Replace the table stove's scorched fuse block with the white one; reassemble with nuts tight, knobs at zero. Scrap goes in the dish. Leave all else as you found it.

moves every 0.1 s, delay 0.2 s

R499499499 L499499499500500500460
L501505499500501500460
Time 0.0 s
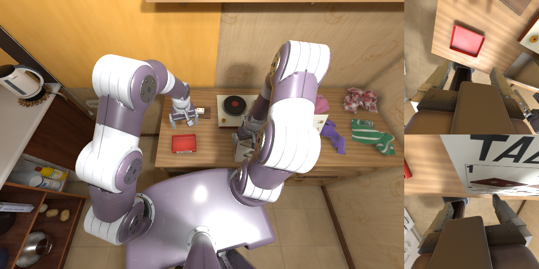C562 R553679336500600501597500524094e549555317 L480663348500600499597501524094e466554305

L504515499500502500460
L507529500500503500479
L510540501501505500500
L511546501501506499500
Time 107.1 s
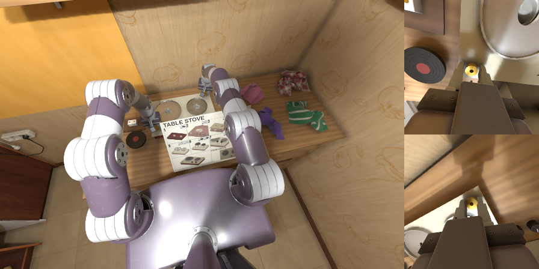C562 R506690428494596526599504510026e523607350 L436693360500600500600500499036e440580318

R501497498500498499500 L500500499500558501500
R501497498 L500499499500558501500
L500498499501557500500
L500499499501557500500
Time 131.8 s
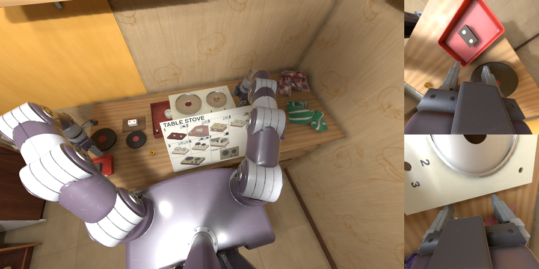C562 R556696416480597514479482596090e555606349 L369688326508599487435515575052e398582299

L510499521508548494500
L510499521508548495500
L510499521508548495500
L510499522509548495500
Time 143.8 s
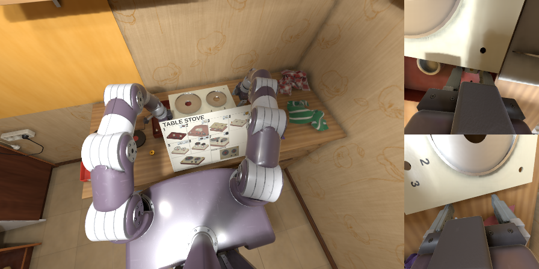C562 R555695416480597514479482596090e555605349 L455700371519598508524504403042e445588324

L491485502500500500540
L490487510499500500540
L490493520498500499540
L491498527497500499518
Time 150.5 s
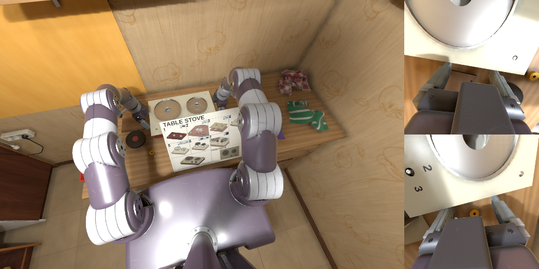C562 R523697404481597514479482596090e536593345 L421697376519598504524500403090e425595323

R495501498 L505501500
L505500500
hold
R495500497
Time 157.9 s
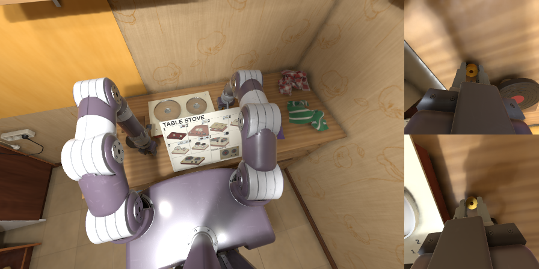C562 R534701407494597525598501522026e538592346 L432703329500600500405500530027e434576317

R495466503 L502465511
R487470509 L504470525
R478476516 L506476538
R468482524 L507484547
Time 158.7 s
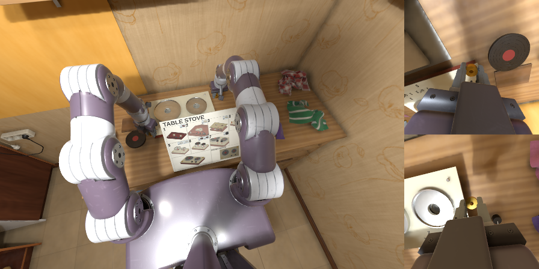C562 R519681419494597525598500522026e529589347 L435683352500600499405500530027e440568316

R476501516 L501502507
R487502508 L501501501
R495502502 L501500499501501500500
hold
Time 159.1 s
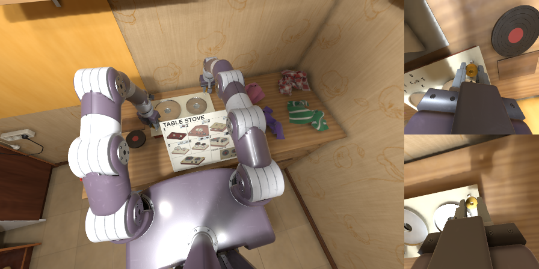C562 R507681427494597525598500522026e523601349 L436685359500600500405500530027e441571318

R500499499
hold
hold
hold
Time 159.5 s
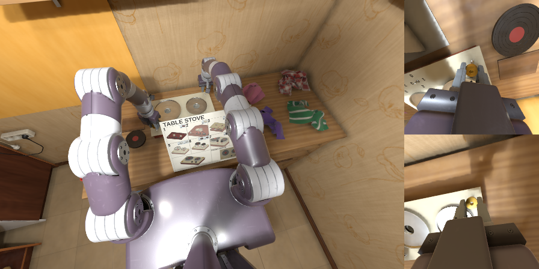C562 R506682428494597525598501522026e523602350 L436685359500600500405500531027e441571318

R501503498 L500503499
R501507498 L500508499
R501511498 L500512499
R500512498 L499513500
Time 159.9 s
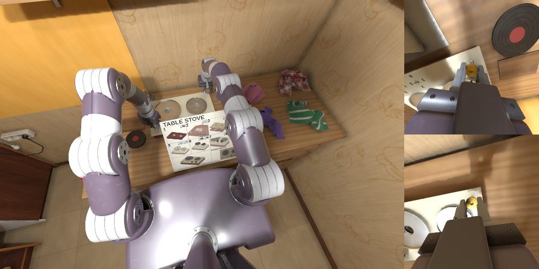C562 R506684428494597525598501522026e523603350 L436686359500600500405500531027e441572319

R500511498 L499512500
R500508498 L500509499
R500504498 L501506499
R500503498 L501504499
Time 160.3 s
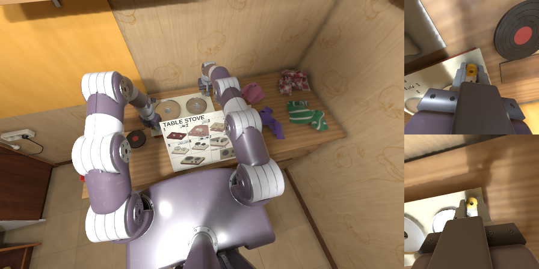C562 R506689428494597525598501522026e523607350 L436692359500600500405500531027e440576321

R500502499
hold
hold
hold
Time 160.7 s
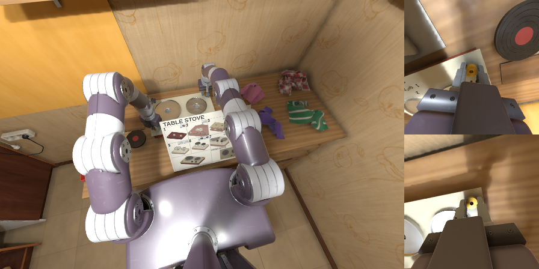C562 R506690428494596526598500522026e523608351 L436692360500600501405500531027e440576322

hold
L501503499
L501502498
L500502498
L500502499
L500502500
L501502500
hold
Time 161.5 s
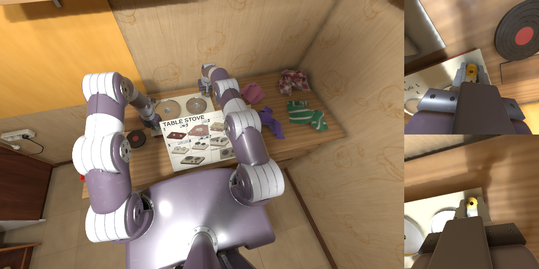C562 R506689428494596526598500522026e523608351 L436692360500600500405500531027e440577322

L502501499
hold
L501501499
L500501499
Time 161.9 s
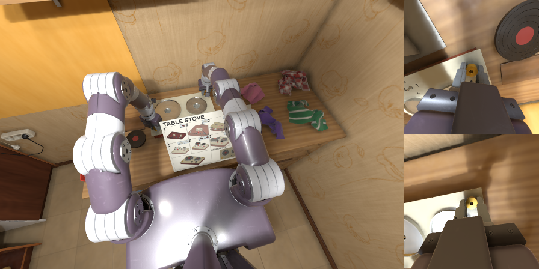C562 R506689428494597525598500522026e523608351 L436692360500600501405500531027e440577322

L500501498
L500501499
L500502499
hold
L500503499500500499500
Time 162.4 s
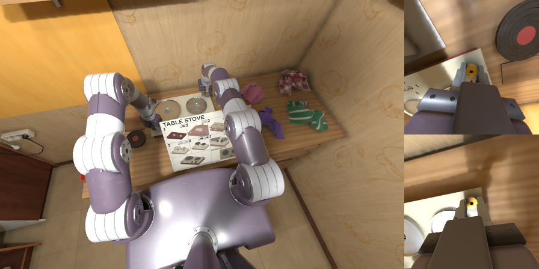C562 R506690428494597525598500522026e523608351 L436692360500600500405500531027e440577322

hold
hold
hold
hold
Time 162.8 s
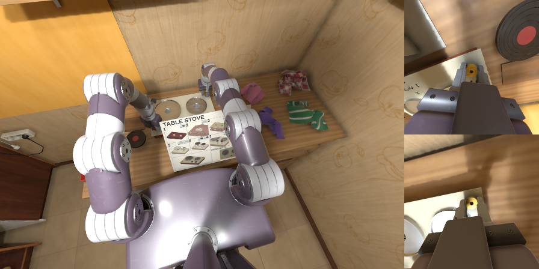C562 R506689428494597525598500522026e523608351 L436692360501600501405500531027e440577322

hold
L500502498
hold
L499502499
L499502500
L500502500
L500502499
L501502500
hold
L501502499
L502502498
hold
L501502498
L500502497
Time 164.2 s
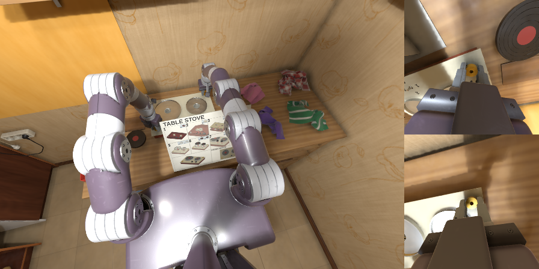C562 R506690428494597525598500522026e523608351 L437692360501600501405500531027e440577322

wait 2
L499502497
hold
L498503498
hold
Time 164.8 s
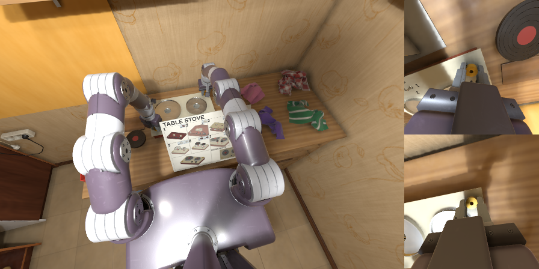C562 R506690428494597525598500522026e523608351 L436692360501600501405501531027e440577322

L498502499
L497502500
L498502500
L498503501
L499502502
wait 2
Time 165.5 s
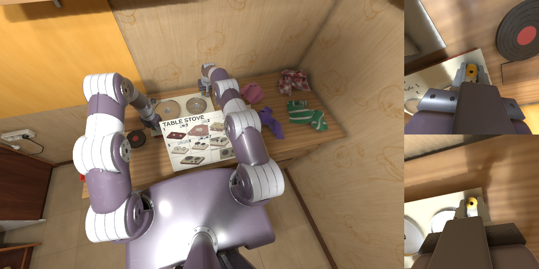C562 R506690428494596526598500522026e522608351 L436692360501600500405501531027e439577322

L501502502
hold
L502501502
hold
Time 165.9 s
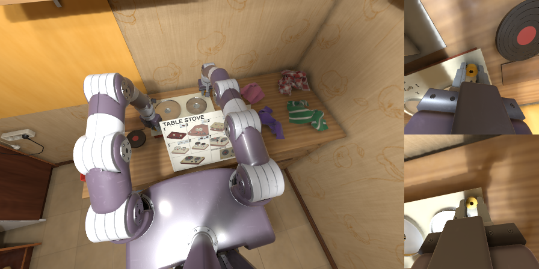C562 R506690428494596526598500522026e523608351 L436692361501600500405501531027e440578322

L503501501
L504501500
R501499499 L500499500500500500500
hold
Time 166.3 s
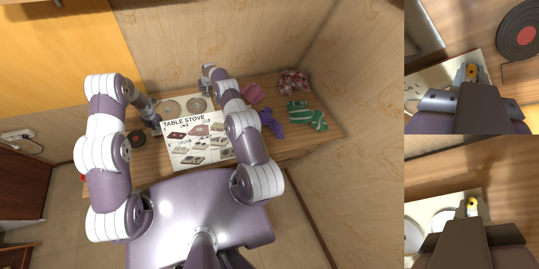C562 R506689428494597525598500522026e523608351 L437692360500600500405500531027e441577322

hold
L501499500
hold
R501499500500510502500 L501499500500511500500
R501499500498531508500 L501499500500532500500
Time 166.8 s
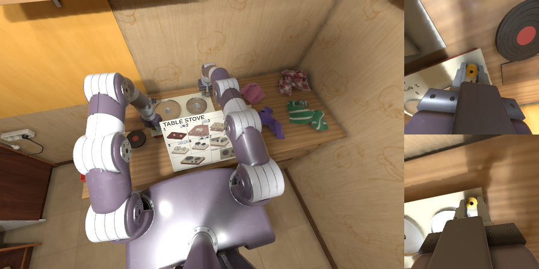C562 R506689428494597525598500522026e523607350 L437692360501600500405501531027e441577322

R501499500497549513500 L501499500500550500500
R501499500497556516500 L501499500501557500500
R501499500498546514500 L500499500501558500500
R501500499499525508500 L500499500501558501500
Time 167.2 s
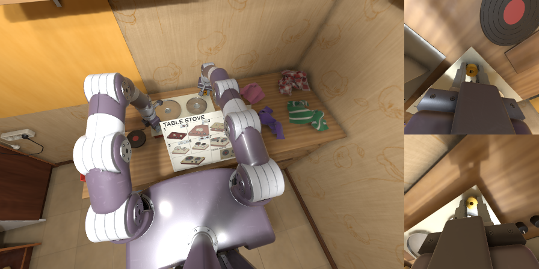C562 R506689428495597525592514464027e523608350 L437692360501600500440501580027e441577322

L500499500501557501500
R502500499501502501500 L500499500501558501500
L501499500501558500500
L501499500501558500500
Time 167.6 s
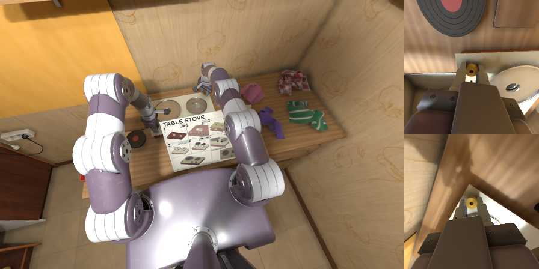C562 R506689428495597525581519445027e523608350 L437692360501600499519501598027e441577321

L501499500501557500500
L501499500501557500500
L501499500501558500500
L501499500501558500500
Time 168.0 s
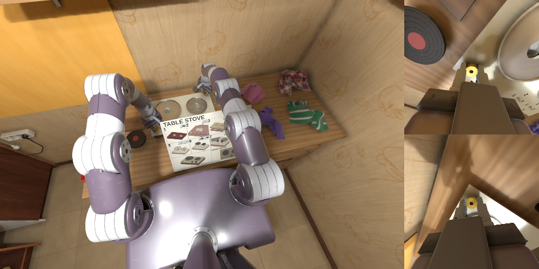C562 R506689428494597525581519444027e523607350 L437692360501600499586500552027e441578321

L501499501501557500500
L501499501501557500500
L501499501501558500500
L501499500501558500500
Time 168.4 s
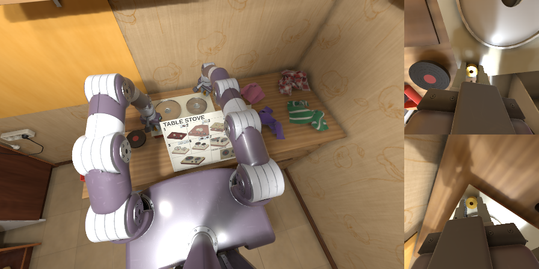C562 R506689428494597525581519444027e523608350 L437693360500600499596499471027e441578321

L501499500501557500500
L501499500501557500500
L501499500501558500500
L501499500501557500500
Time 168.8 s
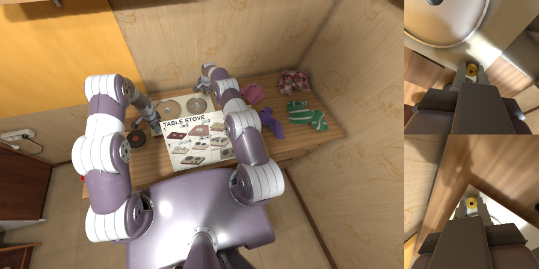C562 R506689428494597525581519444027e523607350 L437693360500600499542499409027e441578321

L501499500501557500500
L501499500501558500500
L501499500501558500500
L501499500501558500500
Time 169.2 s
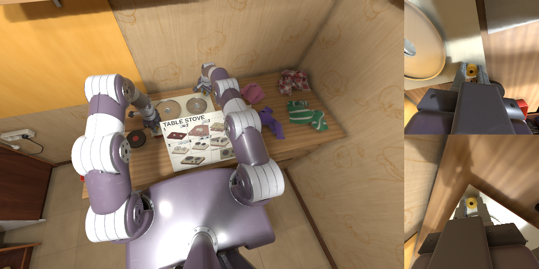C562 R506689428494597525581519444027e523607350 L437693360500600499461499408027e441578321

L501499500501547500500
L501499500501525499500
hold
hold
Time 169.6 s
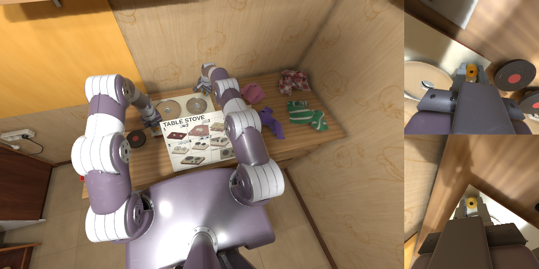C562 R506689428494597525581519444027e523607350 L437693360500600499414500450027e441578321

hold
R501499499
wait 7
R501500499500499500510 L501499500501499500510
R501500499501494499509 L501499500501494500500
R501500499502476494500 L501500499500475499500
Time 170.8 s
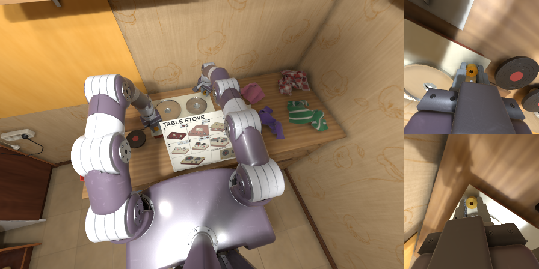C562 R506689428494597525581519445029e523607350 L437693360500600500414500450036e441578321

R500499499503457489500 L500500498500455499500
R500499499503447486500 L499499498500445499500
R500499498504446486500 L500499499500443500500
R500499498504445486500 L500499499499443500500
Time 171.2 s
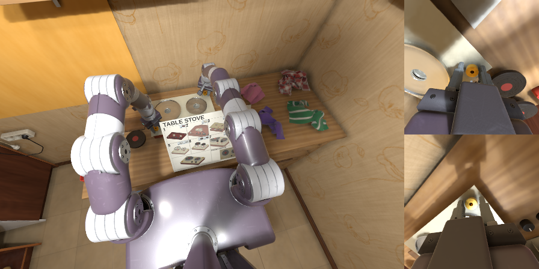C562 R506690428494597525600508494036e523608350 L436693360501600500452500412037e440578321

R500498498504445486500 L501499499499443500500
R500498499503445486500 L500499499500443500500
R500499499503449487500 L500499499500442500500
R501499498502467491500 L500499499500442499500
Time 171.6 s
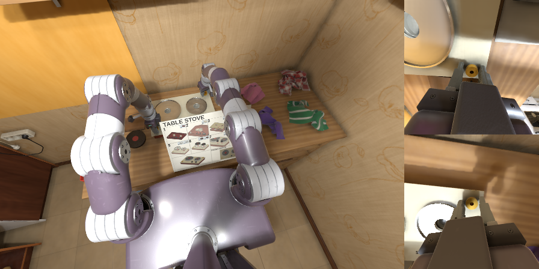C562 R506690428494597525574487566036e523608350 L437693360500600500532500405037e440578321

R501499498501491498480 L500499499500443499500
R500499498499520505500 L500500498500442499500
R500499498497543511500 L500500498500443500500
R500499498497555514500 L500499499499443500500
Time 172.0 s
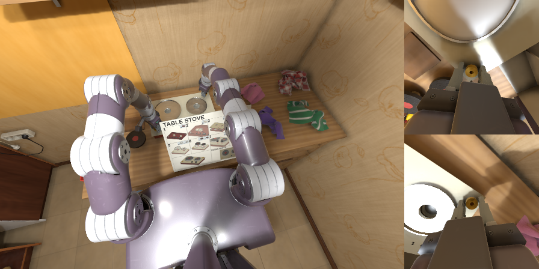C562 R506690428494597525560483578027e523608350 L437693360501600500592499461037e440578321

R500499498497557514500 L500499499499442499500
R501500498496556514500 L500499499500443499500
R500499498496556515500 L500499499500443500500
R500499499497555516500 L501499499500443500500
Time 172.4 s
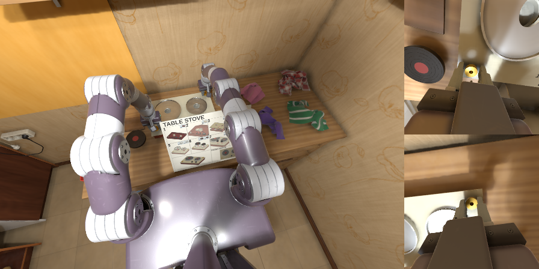C562 R506690428495597526599502511026e523608350 L436693360501600500591499543037e440578320

R501499499498552515510 L501499499500442500500
R501499499499533510500 L501499499500443499500
R500499499500508504500 L500499499500442499500
R499499499501478496500 L500499499500442500500
